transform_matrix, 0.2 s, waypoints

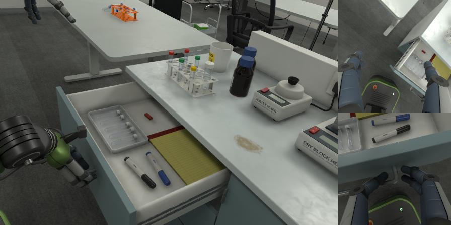R 395 -210 62, 51 -18 -84, -34 -94 -1, 27, tips 0 -23 145, 12 22 147, -12 21 147. L 544 211 319, 45 1 -89, 38 -91 18, 126, tips 0 75 145, 12 -74 147, -12 -74 147. Camera 159 -677 590, 62 56 -55, 71 -70 10
right matrix: 0.788 -0.339 0.514 0.395 -0.288 -0.941 -0.179 -0.210 0.545 -0.007 -0.839 0.062; gripper: 0.027; thumb: 0.000 -0.023 0.145; index: 0.012 0.022 0.147; middle: -0.012 0.021 0.147
left matrix: 0.811 0.378 0.447 0.544 0.419 -0.908 0.008 0.211 0.409 0.180 -0.895 0.319; gripper: 0.126; thumb: 0.000 0.075 0.145; index: 0.012 -0.074 0.147; middle: -0.012 -0.074 0.147

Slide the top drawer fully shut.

right matrix: 0.787 -0.338 0.516 0.394 -0.283 -0.941 -0.186 -0.212 0.548 0.000 -0.836 0.063; gripper: 0.019; thumb: 0.000 -0.020 0.145; index: 0.012 0.017 0.147; middle: -0.012 0.015 0.147
left matrix: 0.811 0.378 0.447 0.544 0.418 -0.908 0.008 0.211 0.409 0.180 -0.895 0.319
